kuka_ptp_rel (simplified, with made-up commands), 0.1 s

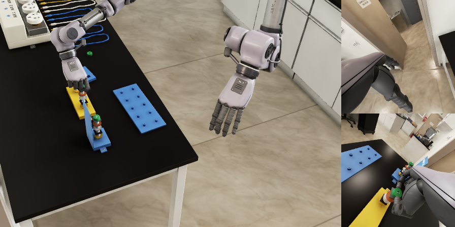R joints 5 24 76 59 -73 -79, 415 -358 127, -1 -2 -100, 41 91 -2, 11, tips 14 27 109, 22 61 110, 5 45 63, -12 43 56, -28 40 51. L joints 13 7 122 7 -98 4, 494 296 420, 0 0 -100, -100 0 0, 96, tips 15 12 123, 26 -105 124, 5 -106 125, -16 -106 122, -40 -102 103. Torso joints 718. Base. Camera 1338 602 1285, -62 -36 -70, -55 84 5

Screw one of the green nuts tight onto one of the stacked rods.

R: PTP_REL {A1 -3.28, A2 -1.23, A3 3.47, A4 -6.36, A5 6.66, A6 13.51}
R: GRIP(0.0)
L: PTP_REL {A1 0.06, A2 -0.01, A3 -0.05, A4 -0.01, A5 0.01, A6 -0.01}
